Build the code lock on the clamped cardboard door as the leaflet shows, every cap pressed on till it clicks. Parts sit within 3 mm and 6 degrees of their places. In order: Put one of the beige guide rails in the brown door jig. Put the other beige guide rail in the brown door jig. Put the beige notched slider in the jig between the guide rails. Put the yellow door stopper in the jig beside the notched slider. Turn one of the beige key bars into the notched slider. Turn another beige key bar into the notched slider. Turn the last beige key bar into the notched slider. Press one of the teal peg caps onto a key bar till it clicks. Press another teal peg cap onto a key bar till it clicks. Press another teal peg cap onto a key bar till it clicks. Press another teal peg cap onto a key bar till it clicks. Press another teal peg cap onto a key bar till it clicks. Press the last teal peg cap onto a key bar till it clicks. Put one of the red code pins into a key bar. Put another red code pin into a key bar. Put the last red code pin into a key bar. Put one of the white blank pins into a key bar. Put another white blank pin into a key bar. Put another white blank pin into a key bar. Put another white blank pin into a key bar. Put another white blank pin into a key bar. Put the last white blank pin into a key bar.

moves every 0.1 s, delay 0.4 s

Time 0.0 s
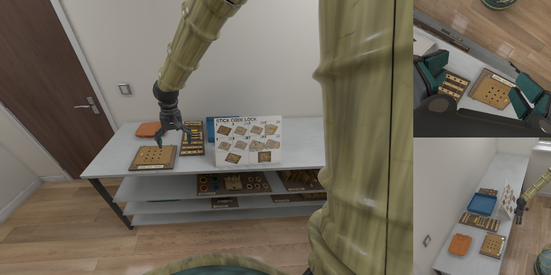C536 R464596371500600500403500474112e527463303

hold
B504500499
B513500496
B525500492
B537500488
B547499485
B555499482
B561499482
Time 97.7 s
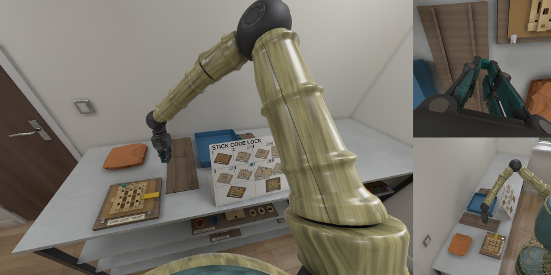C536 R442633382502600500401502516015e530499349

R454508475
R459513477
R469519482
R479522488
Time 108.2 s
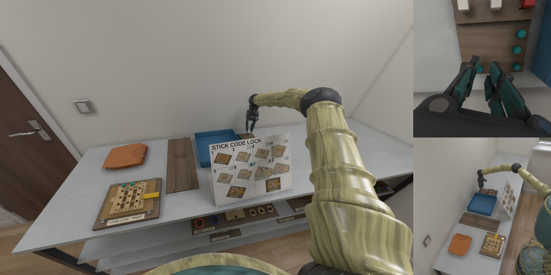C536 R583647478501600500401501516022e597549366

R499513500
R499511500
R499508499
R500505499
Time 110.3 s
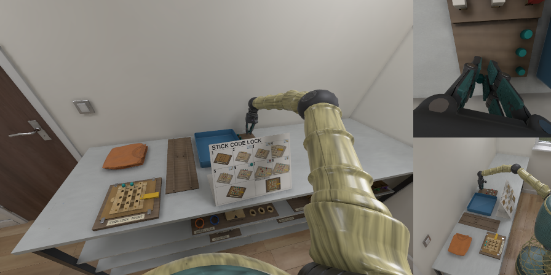C536 R582651477500600500401501516015e598549366

R455488468e496474491
R455492468e493477492
R454495467e491479494
R454497467e489481495
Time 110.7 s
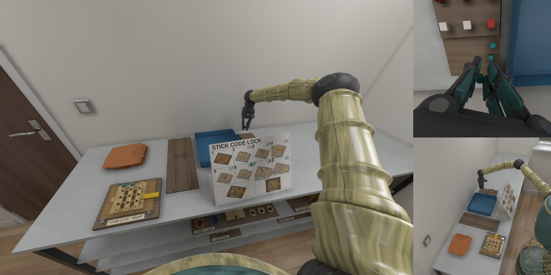C536 R569637468501600500401501516015e600535360

R454499467e487482496
R454500467e485484497
R453499467e483484498
R453500467e481485498
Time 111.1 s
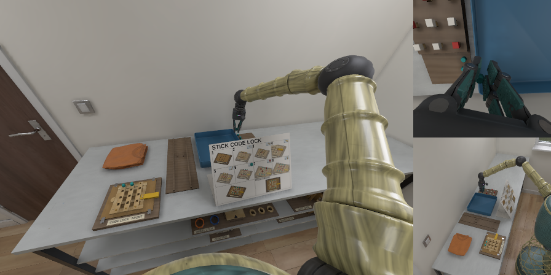C536 R550633454501600500401501516015e597524356

R454500467e479485498
R454500467e477486498
R454499467e476486499
R455500467e475487499
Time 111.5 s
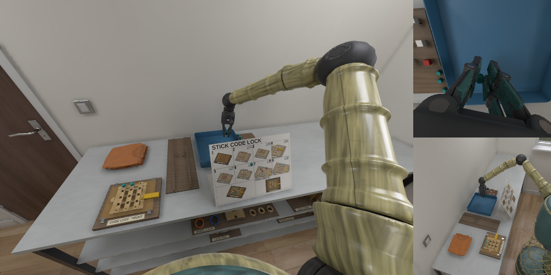C536 R530633440501600500401501516015e590516355

R455499468e473488499
R454500467e471489498
R454499467e469489498
R455500468e469490498
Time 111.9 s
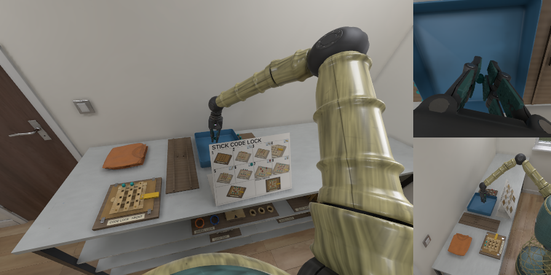C536 R510633426501600500401501516015e580509354

R455500468e468491498
R454500467e466492497
R454499467e465492496
R454499467e465493495
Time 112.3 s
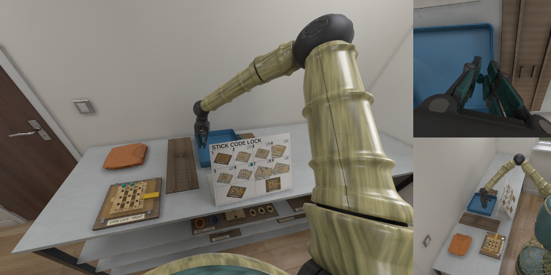C536 R491633412501600500401501516015e567504353

R455500467e465494494
R455500467e464495493
R455500468e463496493
R455500467e463497492
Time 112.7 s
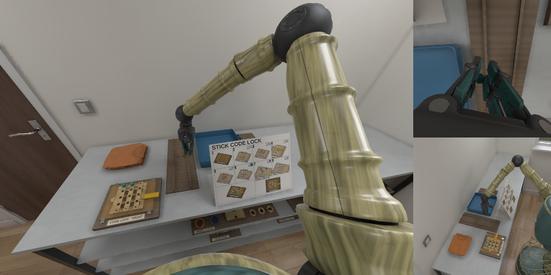C536 R471633398501600500401501516015e551500352

R454500467e463498491
R455500467e463499490
R455500468e463500489
R455503468e462502489
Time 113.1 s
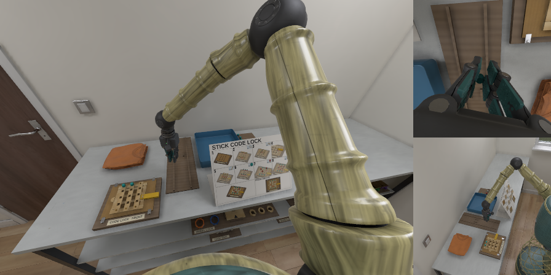C536 R451633384501600500401501516015e535497349

R457507469e462505490
R461512471e463508491
R469518477e468511494
R479522485e475513498
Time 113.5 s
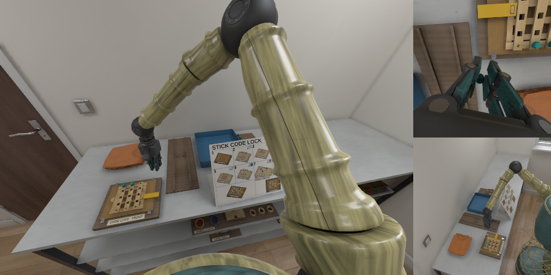C536 R432633370501600500401501516015e518497344

R489521493
R497518497
R500512499
R501507500
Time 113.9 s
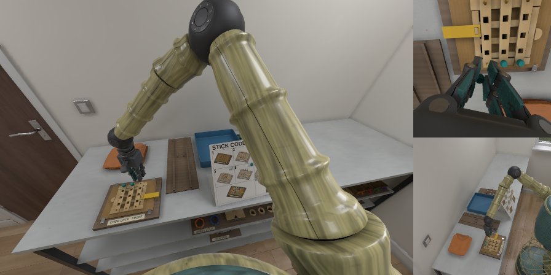C536 R415638358501600500401501516015e502500340

R501503500
R500501500
hold
hold
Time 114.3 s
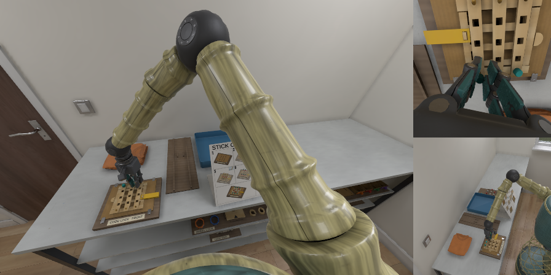C536 R412646356501600500401501516015e496504341

hold
hold
R501500500
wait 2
R500500500
hold
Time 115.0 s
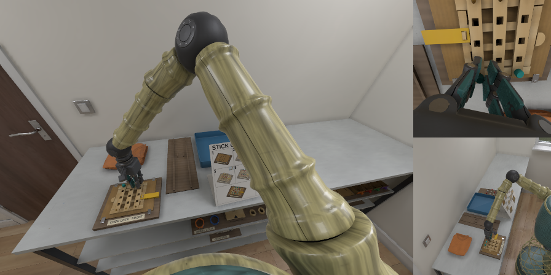C536 R412647356501600500401501516015e496505341

hold
R500501500
R500502500
R500502500
R500502500
R500502499
R500503499
R500503500
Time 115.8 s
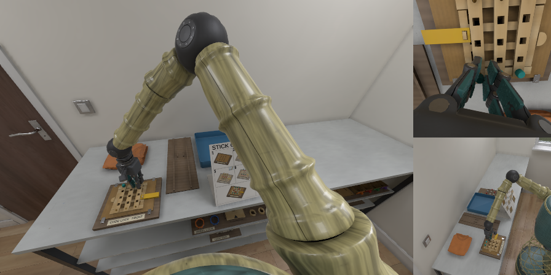C536 R412647356501600500401501516015e496505341

R500504500
R500505500
R500505500
R500505500
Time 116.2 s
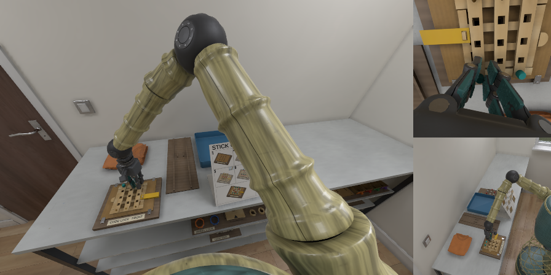C536 R412649356501600500401501516015e495505341

R500507500
R500507500
R500507500
hold
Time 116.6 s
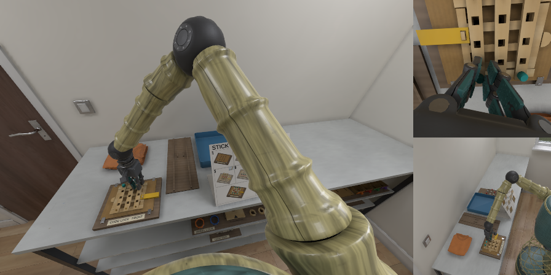C536 R412650356501600500401501516015e494506341

hold
R500504500
R500502500
R500500500e504502504
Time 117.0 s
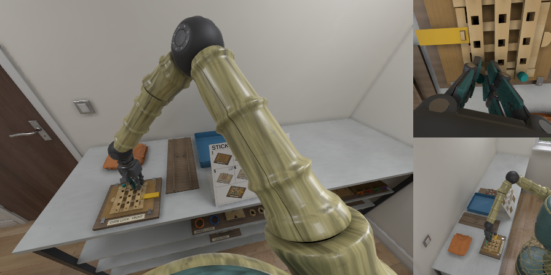C536 R412651356501600501401500516015e493506341

R500498500
hold
hold
R500498500500500500510
R500498500500500500507
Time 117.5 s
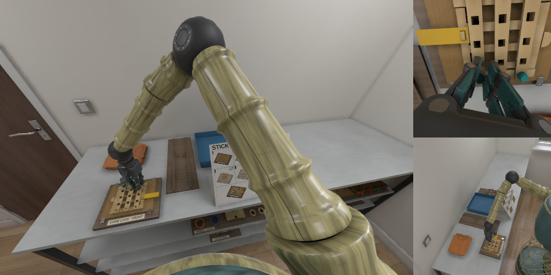C536 R412650356501600500401501516015e494506341

hold
hold
hold
hold
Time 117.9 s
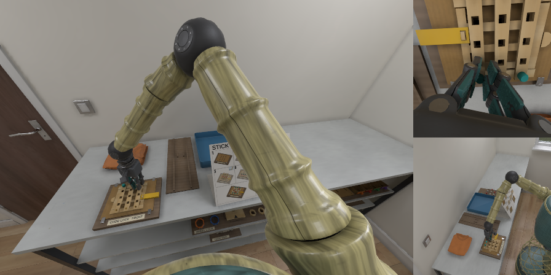C536 R412650356501600500401501516018e495507342

R500491500
R501482500500501500500
R507475505500503500500
R516473511500505500500e523484499
R527476521500507500500e531485504
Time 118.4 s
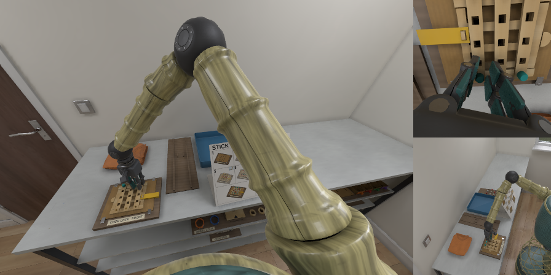C536 R412650356501600500401501516022e495507342

R536483529500508500500e535488507
R540489533500508500500e535492508
R542495533500508500500e534495508
R542497534500509499500e532497508
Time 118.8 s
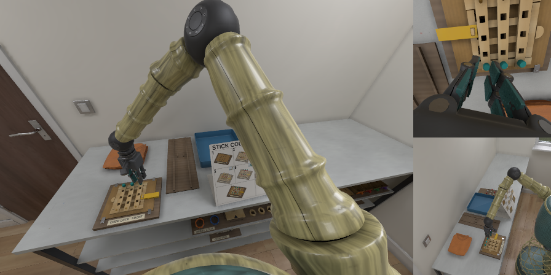C536 R417639359501600500402501521022e501500340

R543499534500509499500e531498508
R543500534500509500500e530499508
R542500534500509500500e529500507
R542500534500509499500e529501507
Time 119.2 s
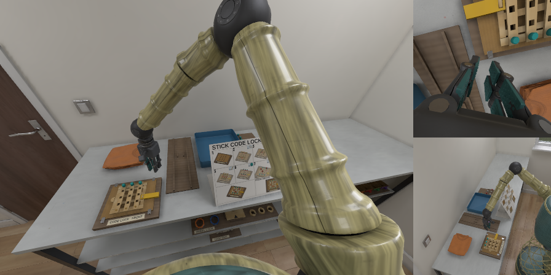C536 R434635373500600500406500533022e516496343

R542500533500510499500e528502506
R542500533501510499500e528502505
R542499533501509500500
R542499534500509500500
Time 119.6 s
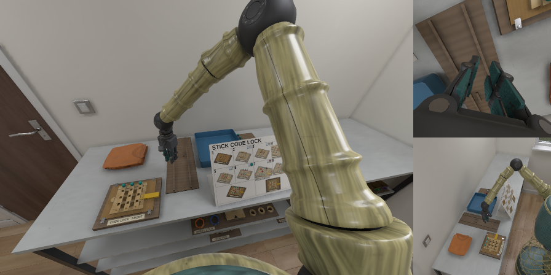C536 R453635388500600499411500546022e530496347

R542500534500510499500
R542500534500510499500e525506505
R542500533501510500500e527507506
R543500534501510500500e525508505
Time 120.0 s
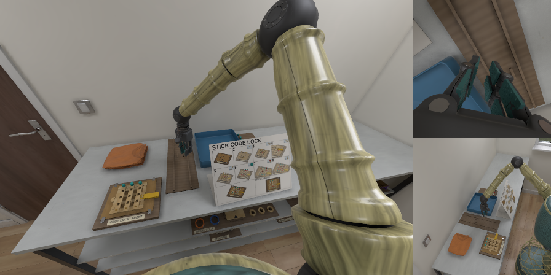C536 R471634402500600500419500558022e543497350

R542500533500510499500e522509505
R542500533500510499500e521509505
R542500534501510500500e520509505
R543500534501509500500e519511505
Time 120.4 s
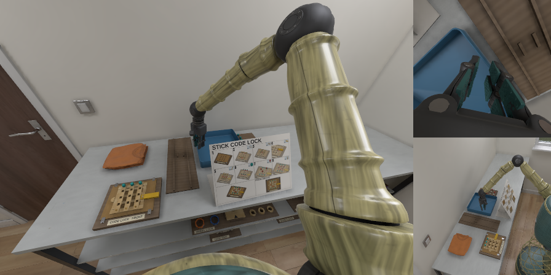C536 R490635417500600500429500570022e555500352

R542499533500509499500e518513505
R542499533500510499500e517514506
R541500533501510500500e516514506
R542500533501509500500e515515507
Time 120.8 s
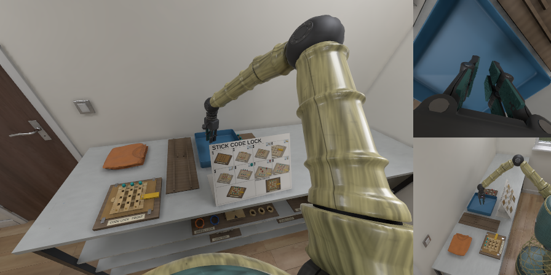C536 R509635432500600499440500580022e565505354

R543500533500509499500e513517507
R542500534500509499500e512519508
R541500533501509500500
R541500533501509500500
